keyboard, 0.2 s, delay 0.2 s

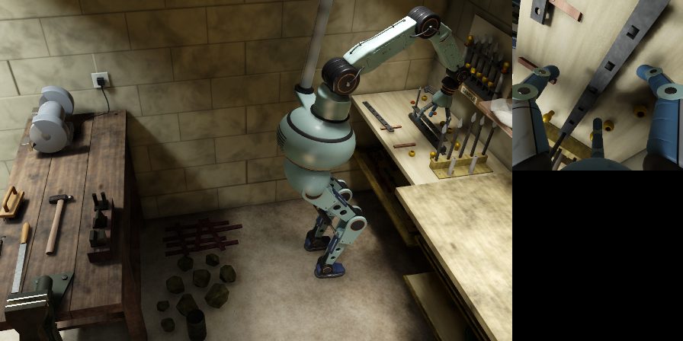R 814 1190 1886, -25 97 -4, 95 25 20, 123, tips 0 -69 147, 61 35 147, -60 35 147. Base. Camera 1963, 0 62 79, 100 0 0

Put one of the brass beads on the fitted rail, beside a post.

> a22 r15 s24 k1 l2 x28 thumb 0 6 0 index -5 -3 0 middle 7 -3 0
